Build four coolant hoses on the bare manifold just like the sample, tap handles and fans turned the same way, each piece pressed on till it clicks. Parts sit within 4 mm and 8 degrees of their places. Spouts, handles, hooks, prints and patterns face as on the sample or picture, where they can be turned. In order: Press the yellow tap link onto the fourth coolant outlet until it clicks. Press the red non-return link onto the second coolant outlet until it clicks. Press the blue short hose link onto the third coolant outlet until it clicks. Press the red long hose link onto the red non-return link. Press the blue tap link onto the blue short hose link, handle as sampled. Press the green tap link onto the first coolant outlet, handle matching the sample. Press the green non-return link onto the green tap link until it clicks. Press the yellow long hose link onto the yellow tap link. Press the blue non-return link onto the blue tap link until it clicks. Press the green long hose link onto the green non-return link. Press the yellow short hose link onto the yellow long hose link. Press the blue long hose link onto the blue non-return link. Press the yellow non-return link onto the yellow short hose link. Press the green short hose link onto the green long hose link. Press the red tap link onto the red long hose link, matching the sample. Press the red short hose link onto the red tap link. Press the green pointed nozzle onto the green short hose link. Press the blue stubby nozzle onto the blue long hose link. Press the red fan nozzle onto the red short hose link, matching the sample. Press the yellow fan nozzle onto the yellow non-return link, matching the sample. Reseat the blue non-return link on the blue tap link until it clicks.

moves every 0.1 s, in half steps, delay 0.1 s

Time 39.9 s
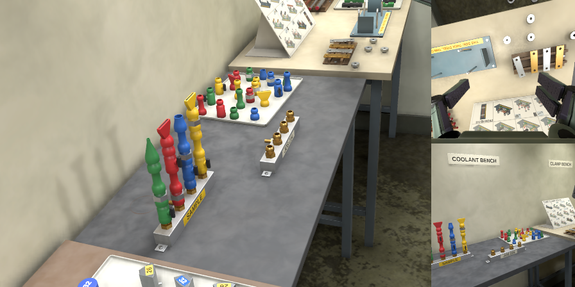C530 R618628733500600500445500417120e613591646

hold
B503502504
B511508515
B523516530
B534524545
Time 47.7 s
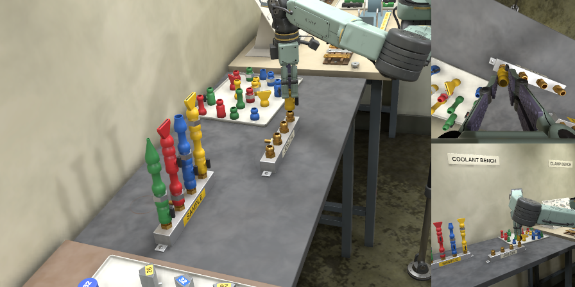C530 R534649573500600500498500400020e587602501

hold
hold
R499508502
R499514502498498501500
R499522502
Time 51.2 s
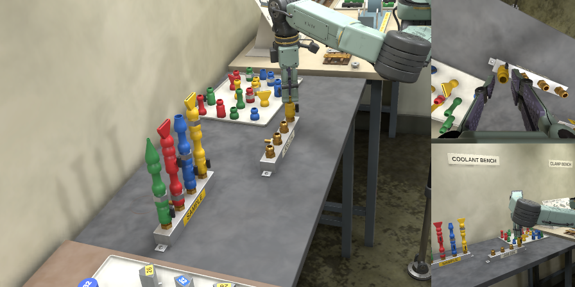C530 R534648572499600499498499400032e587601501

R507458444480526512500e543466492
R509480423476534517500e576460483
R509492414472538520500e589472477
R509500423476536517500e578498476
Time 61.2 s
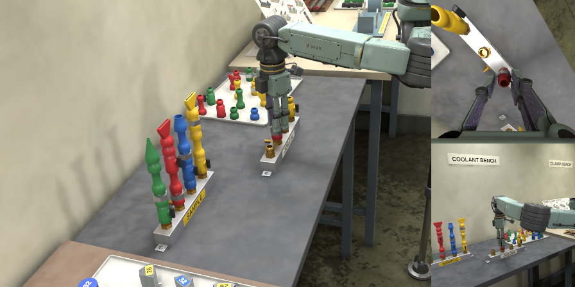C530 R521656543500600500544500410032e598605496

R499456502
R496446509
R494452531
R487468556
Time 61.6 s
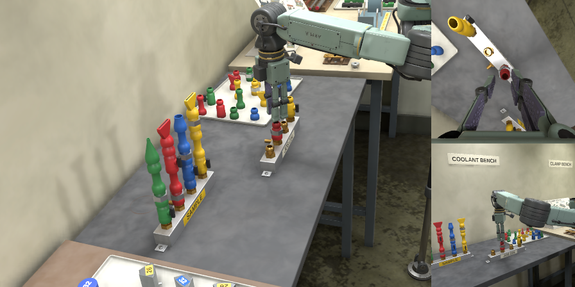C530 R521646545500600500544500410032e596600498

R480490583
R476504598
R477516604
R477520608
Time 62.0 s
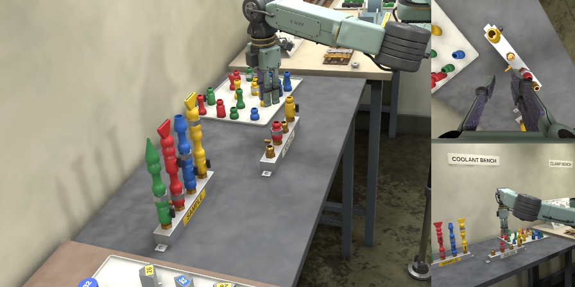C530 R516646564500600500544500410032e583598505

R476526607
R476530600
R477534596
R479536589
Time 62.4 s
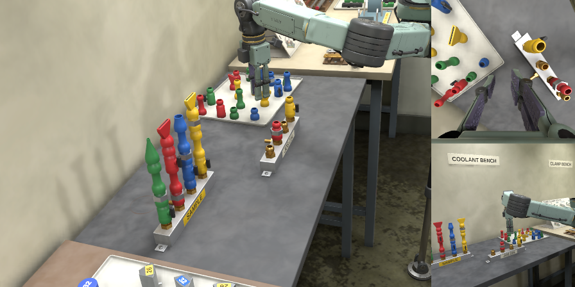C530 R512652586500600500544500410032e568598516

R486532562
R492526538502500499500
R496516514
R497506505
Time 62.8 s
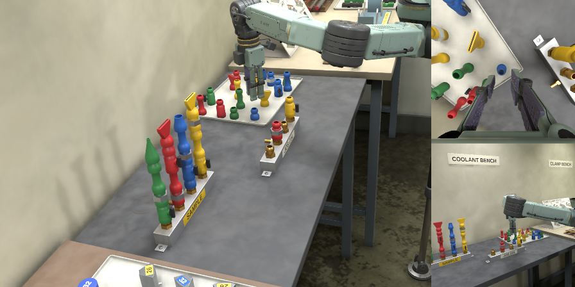C530 R510658595501600500544500410032e561600521

hold
R500500500
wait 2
R500518500
R500538500
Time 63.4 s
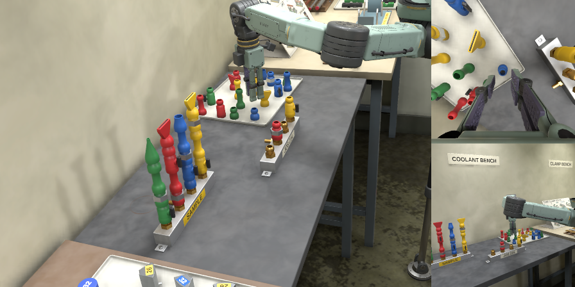C530 R509659595500600500544500410032e561601521

R500554500
R500558500499500502500
R501548502
R500532500500500500468
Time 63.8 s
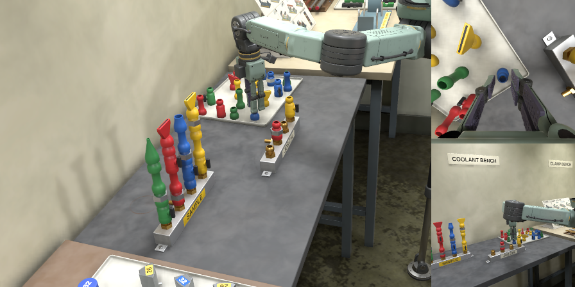C530 R509670596500600500544500410032e560606521

R499516498
R500506500
hold
hold
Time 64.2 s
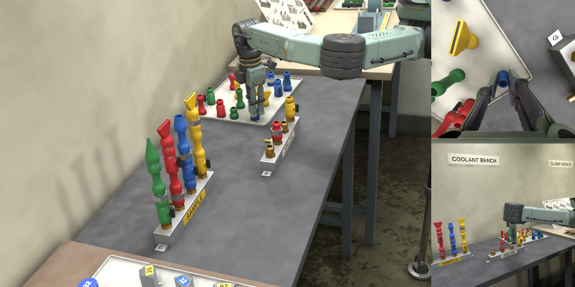C530 R509672595500600500544500410021e560607521

hold
hold
hold
R501490498
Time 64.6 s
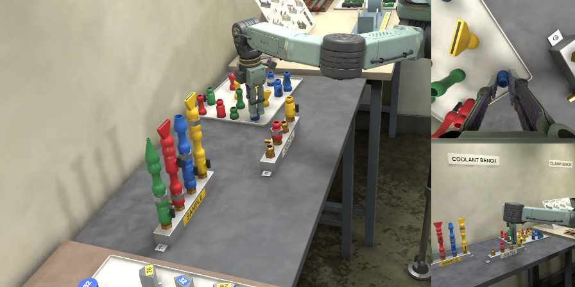C530 R509672595500600500544500410020e560607521

R504476491
R512454476
R521440457
R532440435500500500500
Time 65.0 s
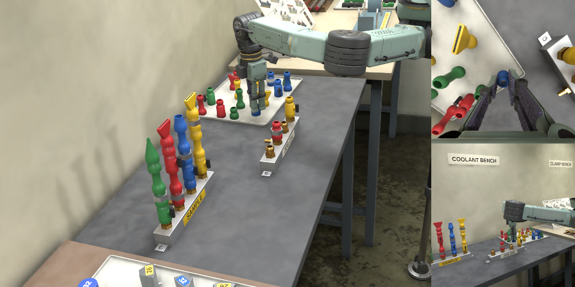C530 R512664591500600500544500410020e564603517

R539446418
R545458408
R547470408
R548482405
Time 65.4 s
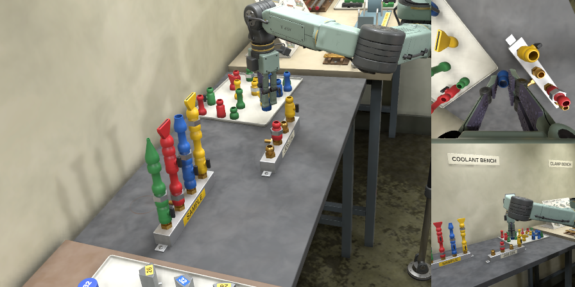C530 R520654573499600500544501410020e581600505

R544492413
R532504437e562504470
R520512459
R509510481
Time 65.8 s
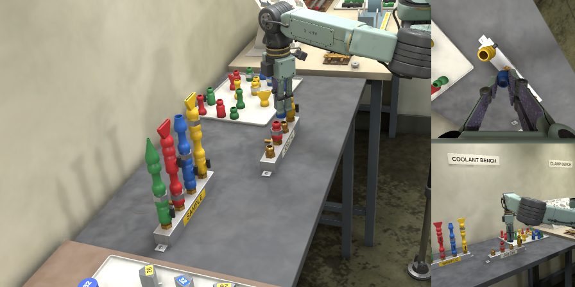C530 R528654559500600500544500410020e595601498

R502506493
hold
hold
hold
R500506500
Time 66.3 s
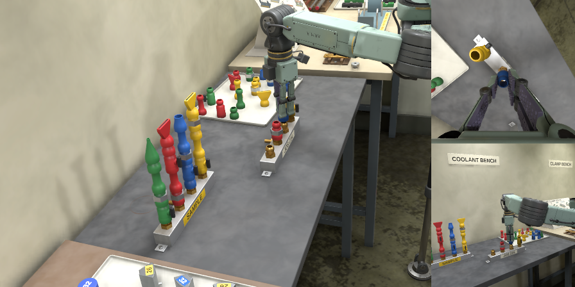C530 R528655558500600500544500410020e595601498

R501514502
R501522502
R499524502
R500526500
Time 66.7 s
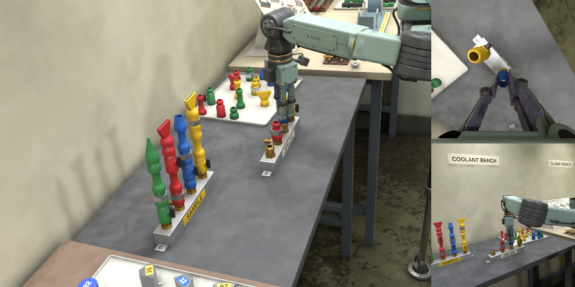C530 R528658558500600500544500410020e595603497

R500526500
R500524500
R500532500
R500536500
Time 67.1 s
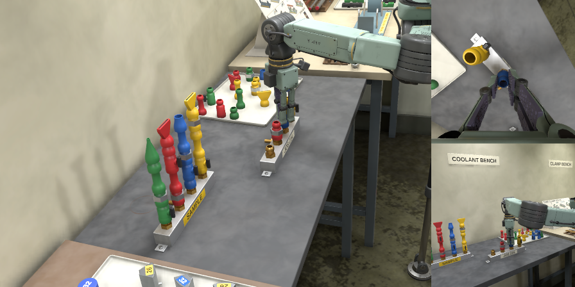C530 R528660558499600500544500410020e595604497

R500536500
hold
hold
R500520500
R501508502
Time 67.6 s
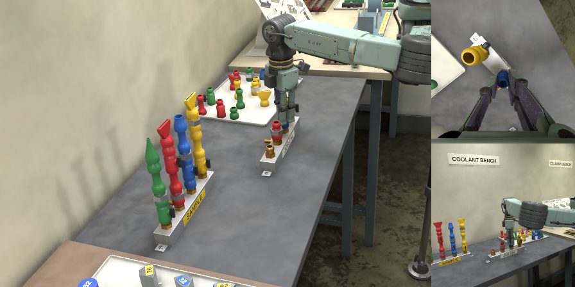C530 R528661558499600500545500411020e595604497

R501502502
R501496502
hold
hold
R500496500500500500512
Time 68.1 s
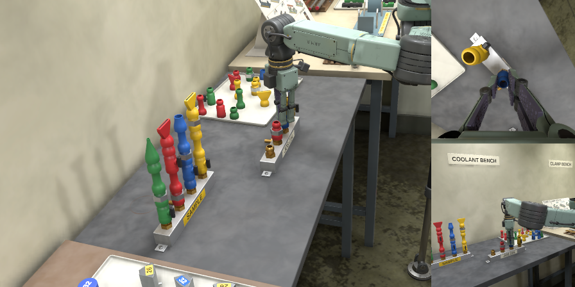C530 R528661558500600500545500411020e595604497

hold
hold
hold
R500500500
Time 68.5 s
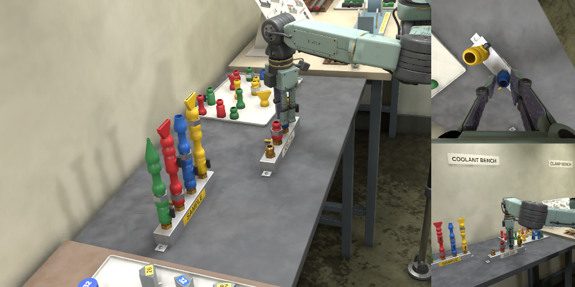C530 R528661558499600500545500411032e595604497

hold
hold
R500488500
R500472500
R497454503
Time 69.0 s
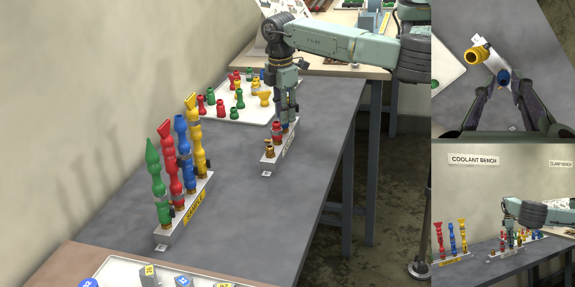C530 R528658558499600500545500411032e595603497

R492444508500498500500
R474450524500494500500
R452466543500488500500
R433484563500484500500
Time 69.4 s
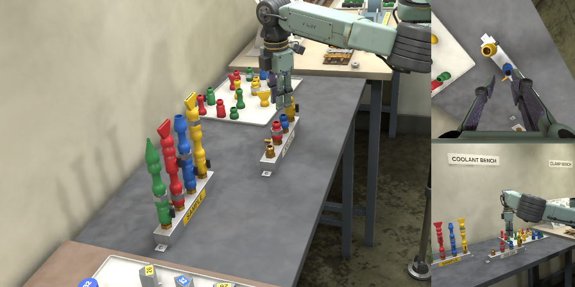C530 R523648563499600500549500413032e589597502

R421496572500480500500
R417502575500480500500
R416506578500480500500
R416510578501480502500
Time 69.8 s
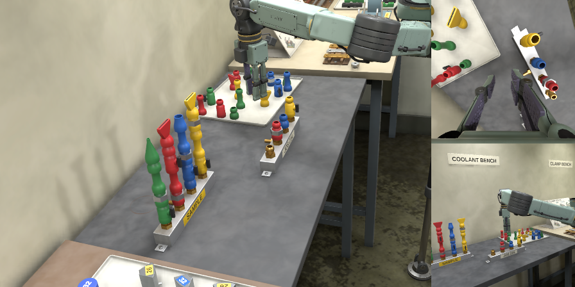C530 R506647578501600500560499420032e570595515

R416512578501478502500
R415514576501478502500
R415516576501480502500
R417520575501480502500
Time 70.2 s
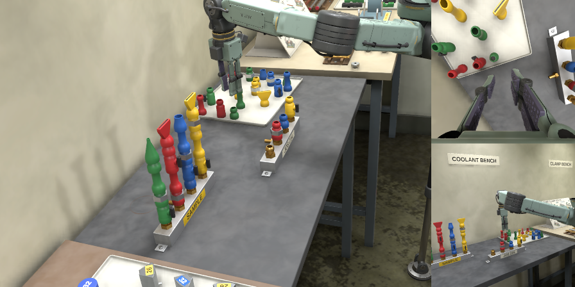C530 R489650594501600500572499430032e554596533

R416522578501478502500
R421524572499480502500
R425526567499482502500
R443528549501486502500
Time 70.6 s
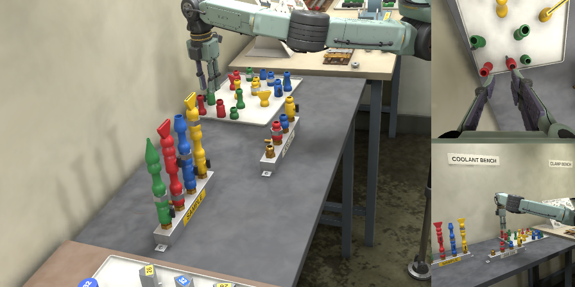C530 R472654610501600500581499441032e542600554

R465524531501490502500
R482516511
hold
hold
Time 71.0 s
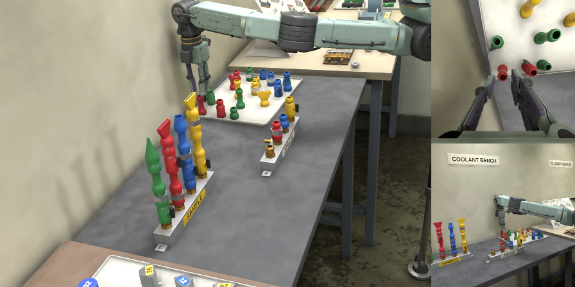C530 R467658614501600500583499445032e540603561

hold
R500518500501500502500
R500536500
R500554500
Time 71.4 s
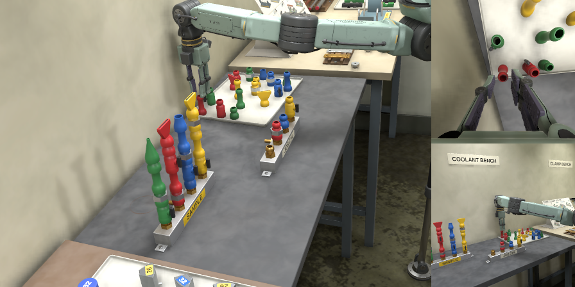C530 R467661614500600500583500445032e540605560

R500556500
R500546500
R500530500501500502468
R500516500
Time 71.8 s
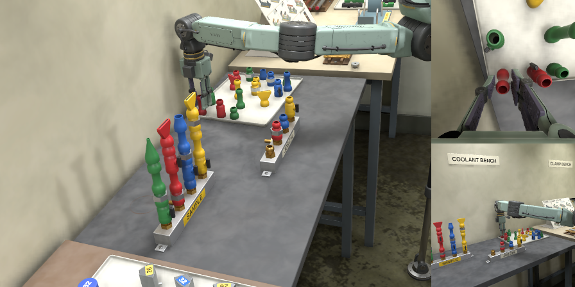C530 R467671614499600500583501445032e539609558

R500506500
R500502500
hold
hold
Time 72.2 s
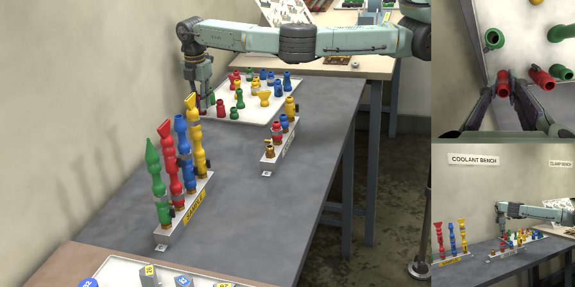C530 R467672614499600500583501445019e539609558

hold
hold
R501488498
R505474495
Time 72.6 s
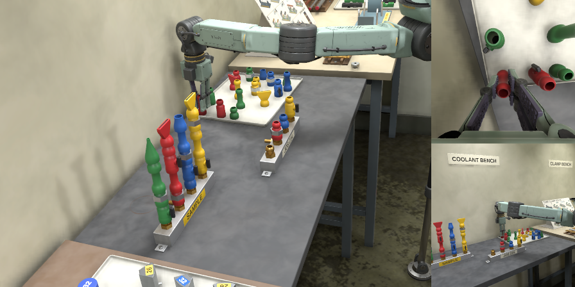C530 R468671614499600500583501445019e540609558

R515450481
R527434463
R541428445
R553434431499500498500
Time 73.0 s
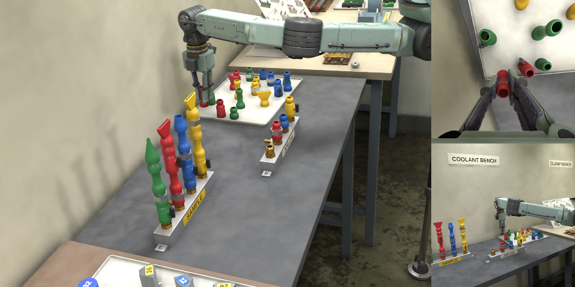C530 R473659607498600500583502445019e544602549

R561446421
R565458415
R567466413501500496500
R568470410e568474418
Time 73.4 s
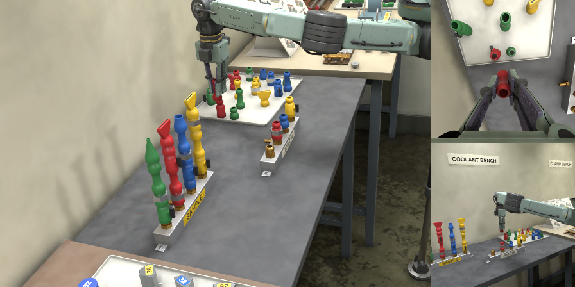C530 R486649589499600500583501445019e555595531

R568476410
R570480410
R569484408
R569488408
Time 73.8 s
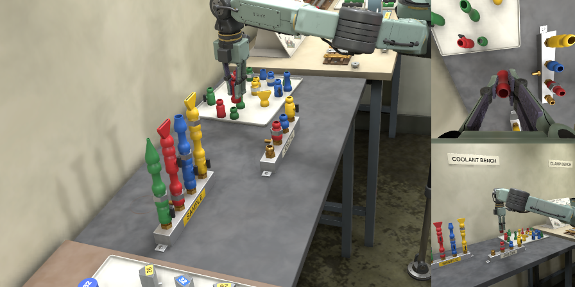C530 R500645571499600500583501445019e572592515

R568492410
R570494410
R569500412
R562504418
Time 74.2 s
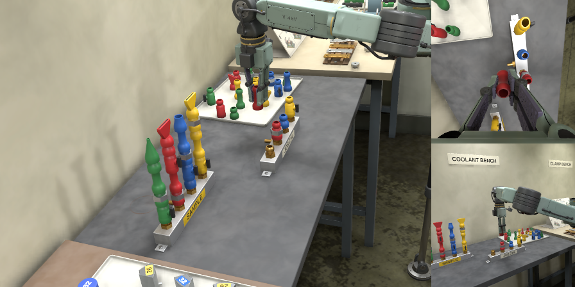C530 R514643552499600500583501445019e590592503

R547510437
R530512460
R514512482
R503506495499500498500
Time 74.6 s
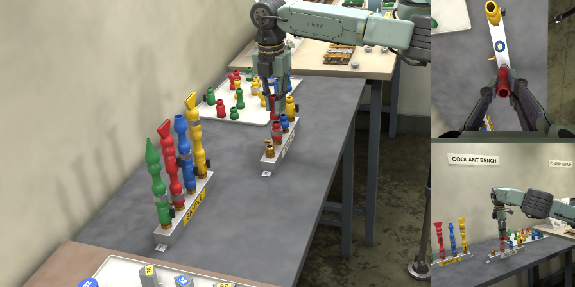C530 R522645543500600500583500445019e600595498

hold
R500500500
hold
hold
R500506500498500501500
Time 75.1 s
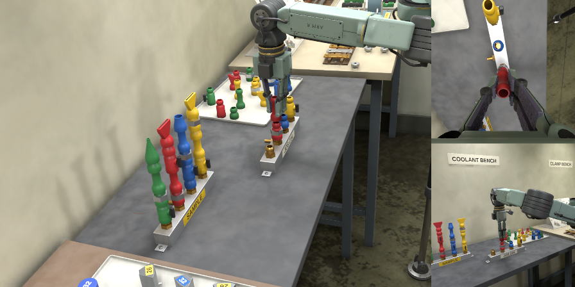C530 R522646543500600500583500445019e600594498

R500514500
R500522500
R498526499
R499526498
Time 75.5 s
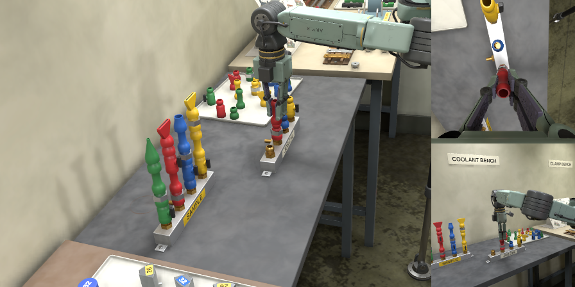C530 R521650543500600499583499445019e599596498

R500526500
R500526500
R500532500
R500534500
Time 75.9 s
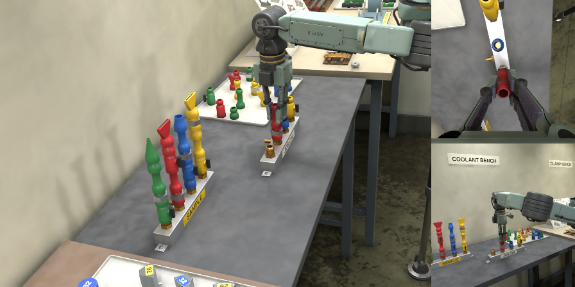C530 R521651543499600499583500445019e599597497

R500536500
R500538500
hold
hold
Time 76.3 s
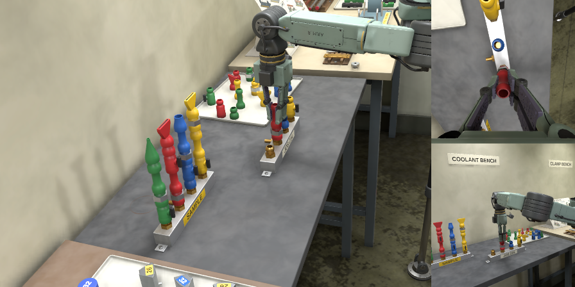C530 R521651543499600499583500445019e599597497

R500522500
R500508500
R500502500
R500498500
R500496500
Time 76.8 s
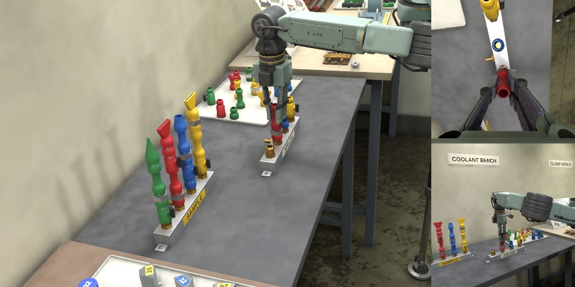C530 R521651543500600500583500445019e599597497

hold
hold
R502496499500500500513
hold
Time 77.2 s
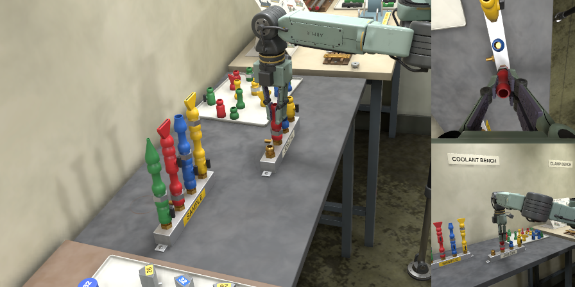C530 R521651543499600500583500445021e600597497

R500498500
hold
hold
hold
